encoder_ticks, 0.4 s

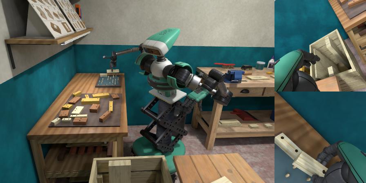R joints 75 136 -83 100 69 -68 87, 121 -762 95, 0 0 -100, -35 -94 0, 22, tips 16 29 124, 24 65 125, 7 65 125, -10 43 56, -22 42 51. L joints 138 128 -87 120 103 -94 -21, 294 494 200, 2 0 -100, -95 31 -2, 96, tips 15 12 123, 21 -106 124, 4 -106 125, -13 -107 122, -28 -104 102. Torso joints 170. Base. Camera 1024 1011 649, -54 -75 -38, -82 57 3
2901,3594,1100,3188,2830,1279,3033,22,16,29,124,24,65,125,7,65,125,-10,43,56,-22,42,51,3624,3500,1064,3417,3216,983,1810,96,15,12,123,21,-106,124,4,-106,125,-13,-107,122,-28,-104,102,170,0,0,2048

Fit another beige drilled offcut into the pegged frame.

2907,3550,1083,3116,2827,1234,3091,7,17,47,119,23,57,123,6,55,121,-10,43,56,-21,41,51,3623,3500,1063,3416,3215,984,1809,96,15,12,123,21,-106,124,4,-106,125,-13,-107,122,-28,-104,102,170,0,0,2048
